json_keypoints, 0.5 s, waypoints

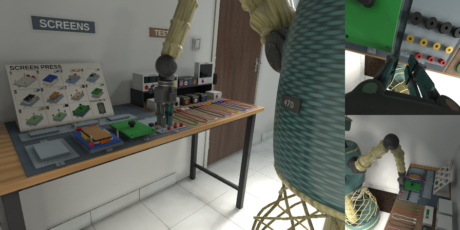R 423 -471 52, 1 1 -100, -83 -55 -1, 23. Base. Camera 487 412 349, -10 -95 -29, -99 10 3
{"arm": {"points": [421.3, -471.6, 172.1, 440.5, -458.6, 52.4, 404.6, -482.4, 51.9]}, "base": [0.0, 0.0, 0.000]}

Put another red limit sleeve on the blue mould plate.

{"arm": {"points": [389.1, -494.5, 165.0, 407.1, -481.6, 45.1, 372.0, -506.6, 44.9]}}
